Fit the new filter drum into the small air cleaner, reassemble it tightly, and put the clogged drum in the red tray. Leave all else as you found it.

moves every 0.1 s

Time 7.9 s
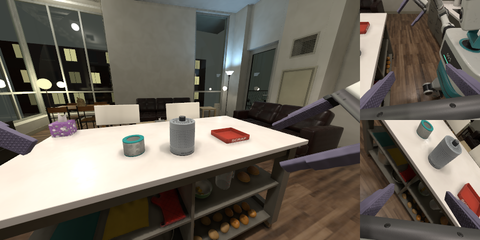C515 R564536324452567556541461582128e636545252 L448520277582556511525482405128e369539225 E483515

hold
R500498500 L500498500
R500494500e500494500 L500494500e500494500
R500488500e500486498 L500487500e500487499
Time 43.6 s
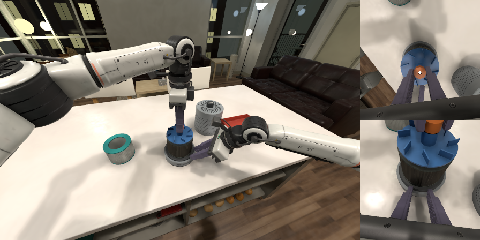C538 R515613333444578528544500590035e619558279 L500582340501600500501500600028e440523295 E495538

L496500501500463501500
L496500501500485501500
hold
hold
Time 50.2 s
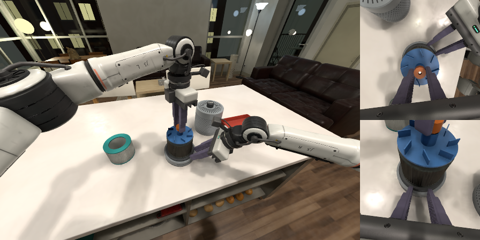C538 R515613333444578528544500590035e619558279 L499582340500600500561500421028e440527296 E495538

L499500502501444500500
L499500502501445500500
L499500502500445500500
L498500502501445501500
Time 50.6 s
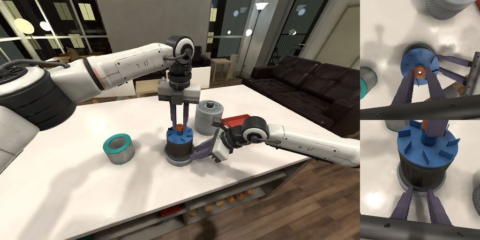C538 R515613333444578528544500590035e619558279 L500582339500600500600500492028e440526296 E495538

L498500502501445501500
L498500502500444500500
L498500502500444500500
L497500502500445501500
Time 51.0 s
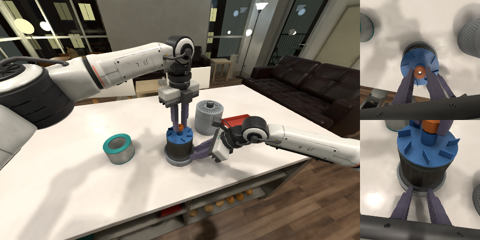C538 R515613333444578528544500590035e619558279 L500582340501600500573500569028e440525295 E495538

L497500502500445501500
L497500502500444501500
L497500502500444501500
L497500501500447501500
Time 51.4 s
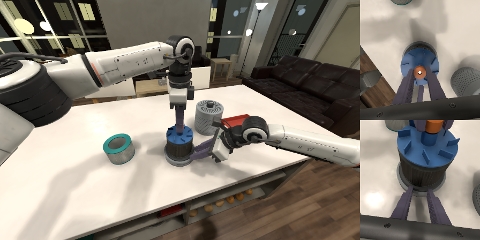C538 R515613333444578528544500590035e619558279 L500582340501600500498500600028e440523295 E495538

L497500501500466501500
L497500501500487501500
hold
hold
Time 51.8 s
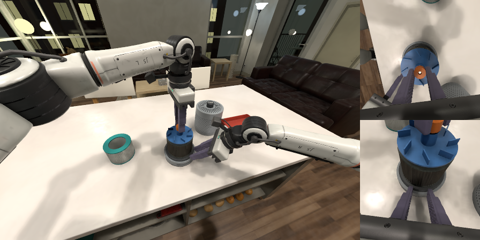C538 R515613333444578528544500590035e619558279 L500582340500600500468500595028e440523295 E495538

L500500500500500500500
hold
hold
hold
L499500500500500500510
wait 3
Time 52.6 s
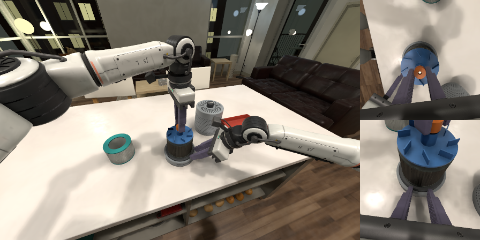C538 R515613333444578528544500590035e619558279 L500582340501600500467500595028e440523295 E495538

hold
hold
L501500500500501500500
L500500500500506500500
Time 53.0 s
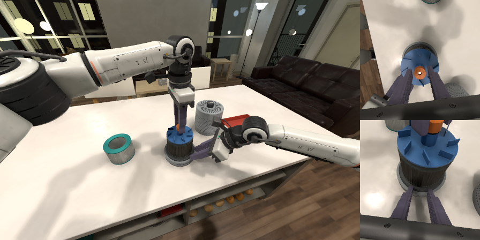C538 R515613333444578528544500590035e619558279 L500582340500600500468500595038e440523295 E495538

L498500500500514501500
L497500500500529501500
L499500500500544500500
L500500501500552500500
